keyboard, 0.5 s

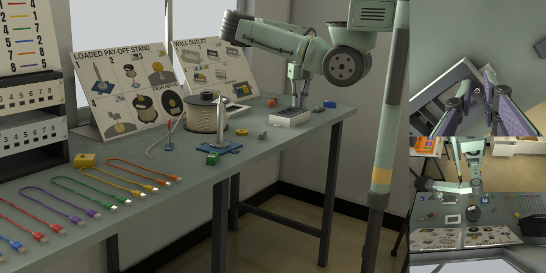R 358 407 1688, 0 100 0, 97 0 23, 15. Base. Camera 464, 0 31 95, 100 -1 0

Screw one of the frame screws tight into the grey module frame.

> a5 s5 q64
